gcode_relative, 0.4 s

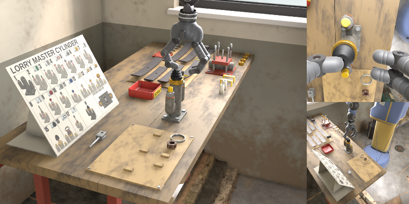R 698 -157 179, 1 -2 -100, -93 36 -1, 42, tips 0 -33 157, 15 31 160, -15 31 161. Base. Camera 775 1106 629, 2 -91 -41, -100 -3 2

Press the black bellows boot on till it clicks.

G91 G1 X0.0 Y-0.9 Z-6.0 A0.0 B0.0 C0.0 S42.1
M100 (thumb) 0.0 1.0 0.8
